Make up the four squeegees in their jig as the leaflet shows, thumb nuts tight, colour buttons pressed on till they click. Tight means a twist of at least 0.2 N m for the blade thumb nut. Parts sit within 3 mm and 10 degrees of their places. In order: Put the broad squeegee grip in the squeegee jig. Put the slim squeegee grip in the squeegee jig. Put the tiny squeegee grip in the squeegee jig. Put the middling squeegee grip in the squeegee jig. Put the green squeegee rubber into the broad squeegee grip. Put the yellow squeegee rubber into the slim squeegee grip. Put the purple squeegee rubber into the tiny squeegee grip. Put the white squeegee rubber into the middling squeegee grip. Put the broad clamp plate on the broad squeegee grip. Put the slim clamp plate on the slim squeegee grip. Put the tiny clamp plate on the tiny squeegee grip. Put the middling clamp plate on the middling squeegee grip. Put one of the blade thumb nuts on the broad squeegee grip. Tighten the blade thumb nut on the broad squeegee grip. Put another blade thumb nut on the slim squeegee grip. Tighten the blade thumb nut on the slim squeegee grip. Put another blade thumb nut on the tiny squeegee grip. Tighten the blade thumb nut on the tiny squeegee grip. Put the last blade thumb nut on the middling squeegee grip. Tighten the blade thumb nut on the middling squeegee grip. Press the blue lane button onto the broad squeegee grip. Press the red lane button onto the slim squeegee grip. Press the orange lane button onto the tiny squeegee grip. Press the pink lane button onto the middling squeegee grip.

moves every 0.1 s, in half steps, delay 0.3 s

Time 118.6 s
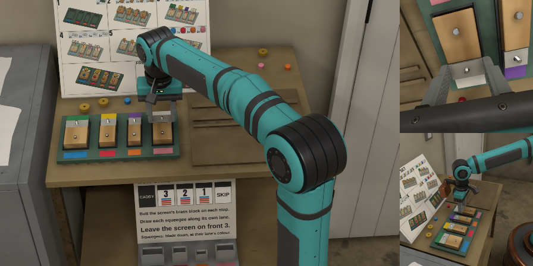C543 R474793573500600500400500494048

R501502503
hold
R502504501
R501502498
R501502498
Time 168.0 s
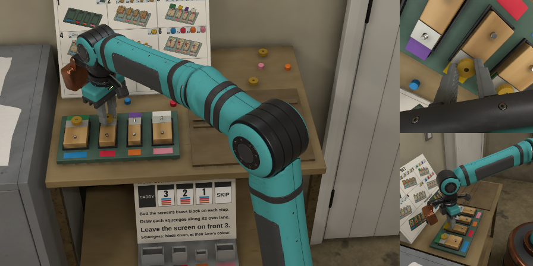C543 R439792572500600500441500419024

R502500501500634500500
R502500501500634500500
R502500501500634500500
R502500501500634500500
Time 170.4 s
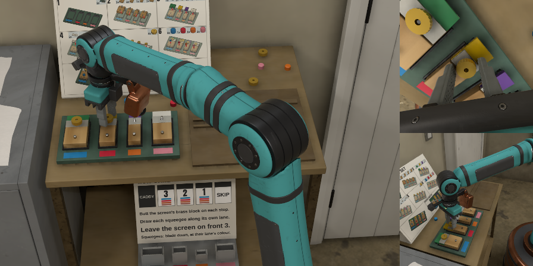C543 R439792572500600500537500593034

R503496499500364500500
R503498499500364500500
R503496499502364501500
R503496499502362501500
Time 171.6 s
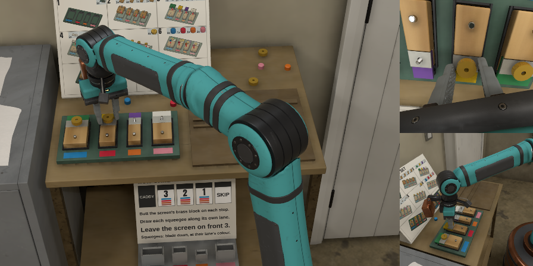C543 R439792572500600500407501462034

R503496499500364500500
R503496499500364500500
R503498499500364500500
R501498498500362500500
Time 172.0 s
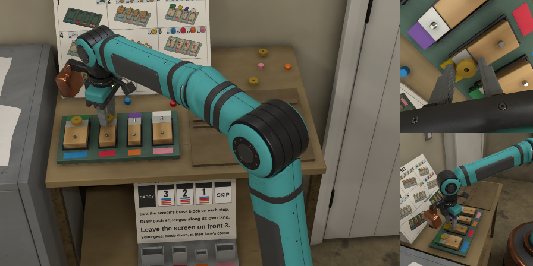C543 R439792572500600500476501403034

R502498501500362500500
R502496501500364500500
R503496499500364500500
R503496499498366499500
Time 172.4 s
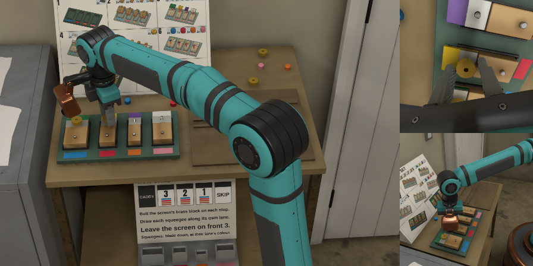C543 R439792572500600501555500417034

R503498499498378499500
R502498501500400500500
R503498499500434500500
hold
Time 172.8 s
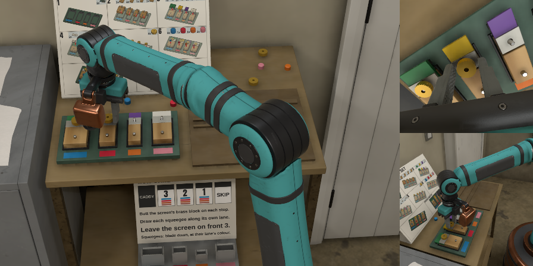C543 R439792572500600500599501485034

hold
hold
R501496498500500500466
hold
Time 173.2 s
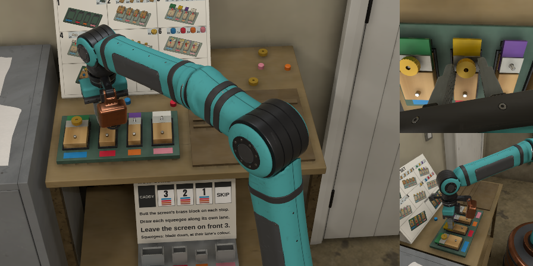C543 R439792572500600500595500532034

hold
hold
R503498499502504501500
R503498499500538500500
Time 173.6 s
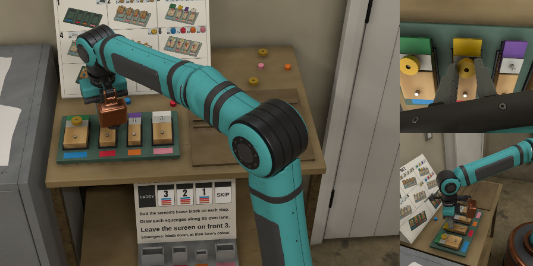C543 R439792572500600500594500533024

R503498499500584500500
R503498499500620500500
R503498499502634501500
R503498499502636501500
R503500499500636500500
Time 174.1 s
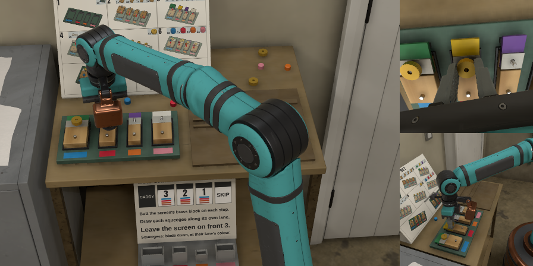C543 R439792572500600500598500522024

R503500499499636502500
R503500499502636501500
R503500499502638501500
R502500501500638500500
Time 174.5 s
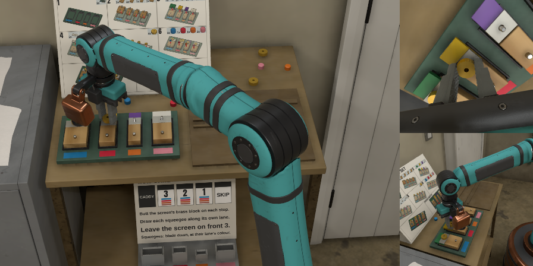C543 R439792572500600500577500437024

R502500501500638500500
R502500501502636501500
R503500499502636501500
R503500499502636501500
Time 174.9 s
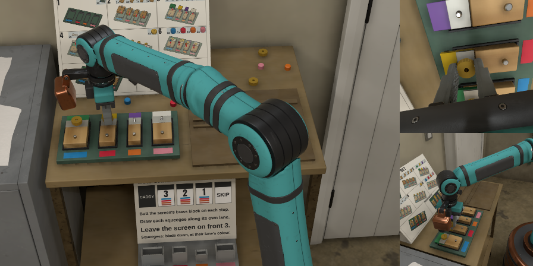C543 R439792572500600500505500400024

R503500499500636500500
R502500501500636500500
R502500501500638500500
R502500501500638500500
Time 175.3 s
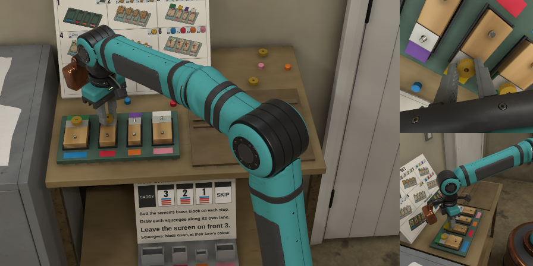C543 R439792572500600500430500429024

R502500501501638498500
R503500499501636498500
R503500499500636500500
R503500499500636500500
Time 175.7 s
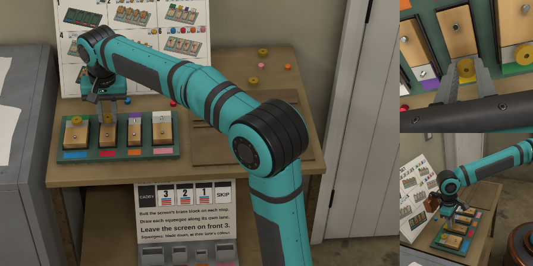C543 R439792572500600500400500505024

R503500499500636500500
R503500499500636500500
R503500499500636500500
R503500499500626500500
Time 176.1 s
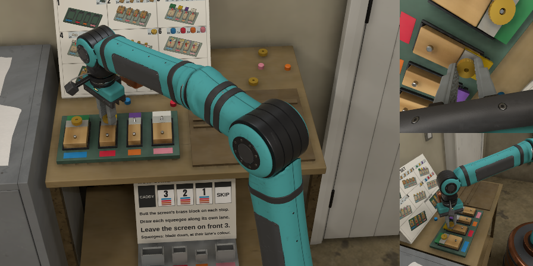C543 R439792572500600500428500570024

R503500499500606500500
R503500499500572500500
R503500499500538500500
hold
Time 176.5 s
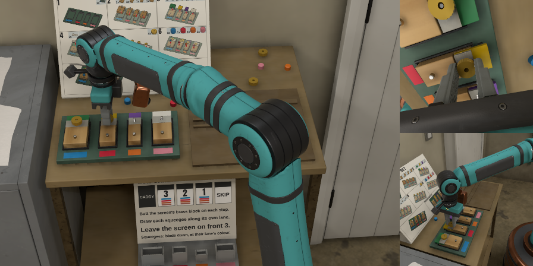C543 R439792572500600500503500600024

hold
hold
R503500499500500500515
R503500499500500500510
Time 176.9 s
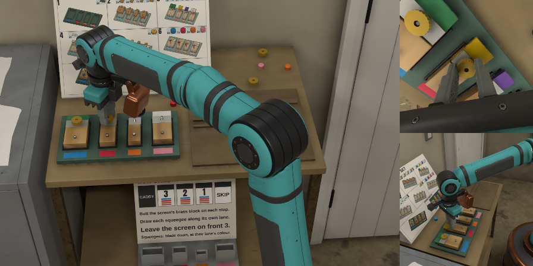C543 R439792572500600500544500590024

hold
hold
R503496499500488500500
R503496499500448500500
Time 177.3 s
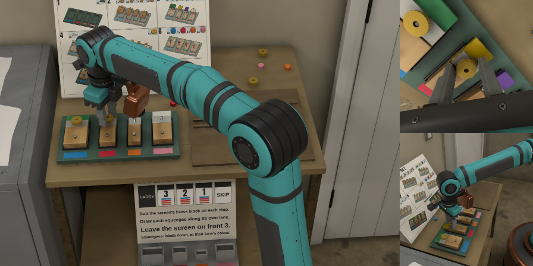C543 R439792572500600500544500590034

R503496499499404502500
R503496499499374502500
R503496499500364500500
R503496499502364501500
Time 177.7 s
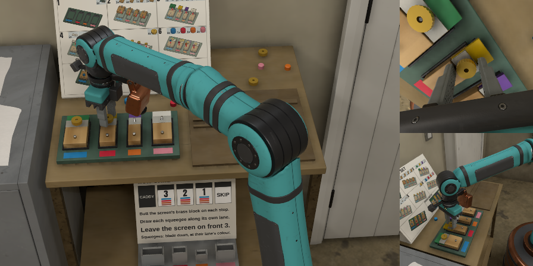C543 R439792572500600500536500593034

R503498499502364501500
R503498499502364501500
R503498499500362500500
R501496498500362500500
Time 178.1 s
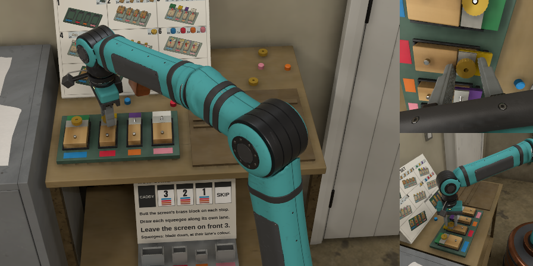C543 R439792572500600500450500587034

R503496499500364500500
R503496499502364501500
R503496499502364501500
R503496499500362500500
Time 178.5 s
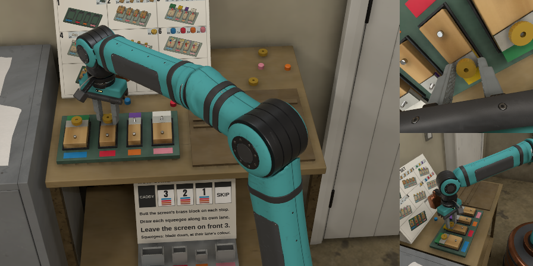C543 R439792572500600500405500531034

R503498499500364500500
R503498499500364500500
R503498499499364502500
R503496499499364502500
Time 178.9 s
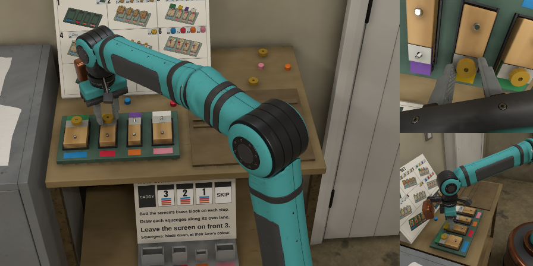C543 R439792572500600500419501442034

R502496501500364500500
R503496499500364500500
R503496499500362500500
R503498499498362499500
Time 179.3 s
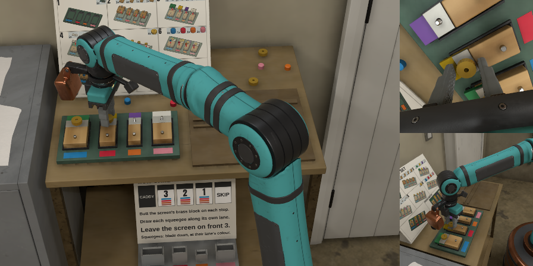C543 R439792572500600500488500401034

R503498499500362500500
R500498500500364500500
R503496499500364500500
R503496499500366500500
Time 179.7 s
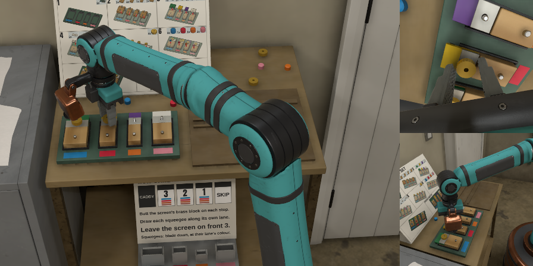C543 R439792572500600500557500418034

R503498499500380500500
R503498499500402500500
R503498499501440498500
R503496499501472498500
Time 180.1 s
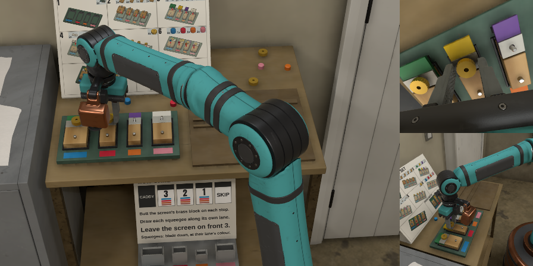C543 R439792572500600500600500497034

hold
hold
R503498499500500500500
hold
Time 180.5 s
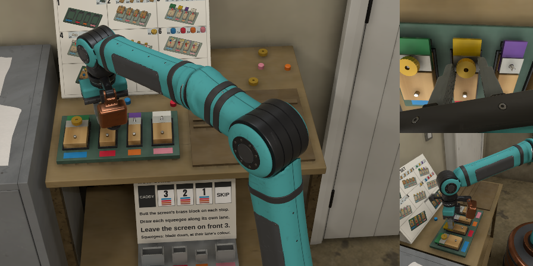C543 R439792572500600500595500532034

hold
R501496498500500500466
hold
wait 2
R503498499499506502500
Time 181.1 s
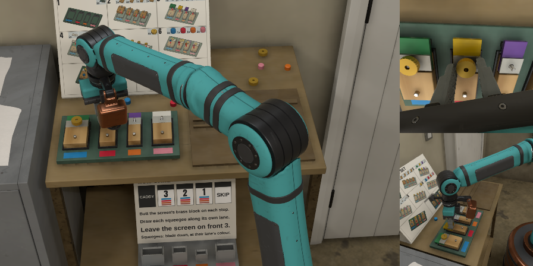C543 R439792572500600500595500533024

R503498499499542502500
R503498499500586500500
R503498499500622500500
R503498499500634500500
R503498499501636503500
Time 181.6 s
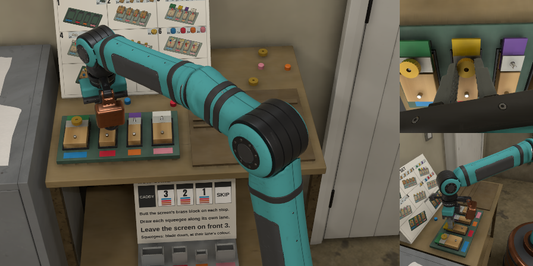C543 R439792572500600500598500520024

R503500499502636501500
R503500499502638501500
R502500501500638500500
R502500501501638503500
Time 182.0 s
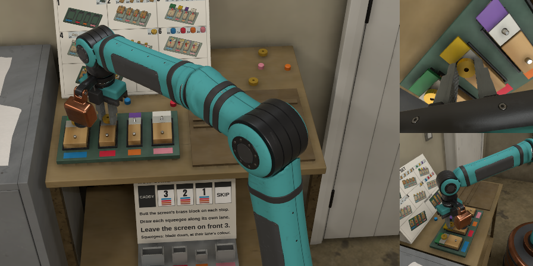C543 R439792572500600500583500444024

R502500501502636501500
R503500499502636501500
R503500499502636501500
R503500499502636501500
